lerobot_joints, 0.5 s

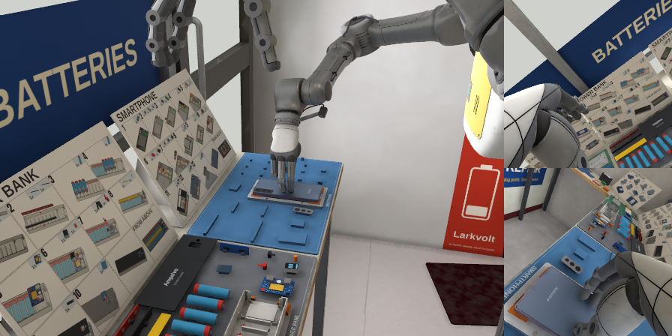R joints 62 52 -81 117 81 -41 -17, 511 -59 898, -3 0 -100, -2 100 0, 32, tips 15 27 134, 26 74 135, 7 75 135, -11 44 71. L joints 16 94 26 117 94 -94 33, 483 506 1346, 0 0 -100, -100 0 0, 104, tips 9 10 133, 25 -112 135, 6 -113 135, -11 -113 131. Torso joints 792. Base. Camera 299 1016 1464, 25 -87 -43, -96 -27 -1
{"right_j1.pos": 62.1, "right_j2.pos": 51.5, "right_j3.pos": -81.4, "right_j4.pos": 117.1, "right_j5.pos": 81.0, "right_j6.pos": -40.8, "right_j7.pos": -16.9, "right_grip.pos": 30, "right_thumb_x.pos": 14.7, "right_thumb_y.pos": 26.8, "right_thumb_z.pos": 133.9, "right_index_x.pos": 25.5, "right_index_y.pos": 74.4, "right_index_z.pos": 135.3, "right_middle_x.pos": 6.7, "right_middle_y.pos": 74.6, "right_middle_z.pos": 134.7, "right_ring_x.pos": -10.6, "right_ring_y.pos": 43.6, "right_ring_z.pos": 71.0, "left_j1.pos": 16.4, "left_j2.pos": 94.3, "left_j3.pos": 26.2, "left_j4.pos": 116.6, "left_j5.pos": 93.8, "left_j6.pos": -93.7, "left_j7.pos": 32.7, "left_grip.pos": 100, "left_thumb_x.pos": 8.8, "left_thumb_y.pos": 9.9, "left_thumb_z.pos": 133.1, "left_index_x.pos": 24.9, "left_index_y.pos": -112.5, "left_index_z.pos": 134.8, "left_middle_x.pos": 6.5, "left_middle_y.pos": -112.6, "left_middle_z.pos": 135.3, "left_ring_x.pos": -11.4, "left_ring_y.pos": -113.3, "left_ring_z.pos": 131.3, "t1.pos": 792.1, "forward.pos": 0.0, "left.pos": 0.0, "turn_left.pos": 0.0}

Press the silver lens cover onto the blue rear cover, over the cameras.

{"right_j1.pos": 59.2, "right_j2.pos": 52.7, "right_j3.pos": -80.2, "right_j4.pos": 122.1, "right_j5.pos": 66.1, "right_j6.pos": -40.9, "right_j7.pos": 3.8, "right_grip.pos": 36, "right_thumb_x.pos": 14.2, "right_thumb_y.pos": 23.7, "right_thumb_z.pos": 134.3, "right_index_x.pos": 25.6, "right_index_y.pos": 77.1, "right_index_z.pos": 135.4, "right_middle_x.pos": 6.7, "right_middle_y.pos": 77.3, "right_middle_z.pos": 135.3, "right_ring_x.pos": -10.6, "right_ring_y.pos": 43.7, "right_ring_z.pos": 71.4, "left_j1.pos": 16.2, "left_j2.pos": 94.0, "left_j3.pos": 26.9, "left_j4.pos": 116.9, "left_j5.pos": 93.7, "left_j6.pos": -94.2, "left_j7.pos": 32.7, "left_grip.pos": 100, "left_thumb_x.pos": 8.8, "left_thumb_y.pos": 9.9, "left_thumb_z.pos": 133.1, "left_index_x.pos": 24.9, "left_index_y.pos": -112.5, "left_index_z.pos": 134.8, "left_middle_x.pos": 6.5, "left_middle_y.pos": -112.6, "left_middle_z.pos": 135.3, "left_ring_x.pos": -11.4, "left_ring_y.pos": -113.3, "left_ring_z.pos": 131.3, "t1.pos": 792.5, "forward.pos": 0.0, "left.pos": 0.1, "turn_left.pos": 0.0}
